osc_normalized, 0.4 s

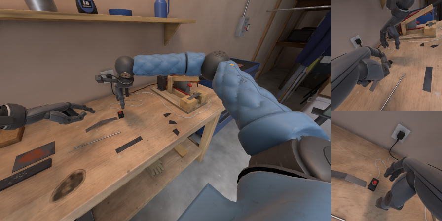R 656 -176 1000, 4 14 -99, 98 -22 0, 59, tips 17 9 124, 27 84 125, 6 84 124, -13 40 67. L 571 4 1015, -11 -39 -92, -69 69 -21, 0, tips 36 -77 95, 29 -110 121, 6 -40 65, -13 -37 59. Camera 154 -55 1299, 62 -50 -60, -63 -78 0

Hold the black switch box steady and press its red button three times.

[-0.096, -0.014, 0.096, 0.000, 0.000, 0.000, -0.23, 0.000, 0.000, 0.000, 0.000, 0.000, 0.000, 0.000, 0.000, 0.000, 0.000, 0.000, 0.000, 0.000, -0.003, 0.000, 0.000, 0.000, 0.000, 1.00, 0.000, 0.000, 0.000, 0.000, 0.000, 0.000, 0.000, 0.000, 0.000, 0.000, 0.000, 0.000]
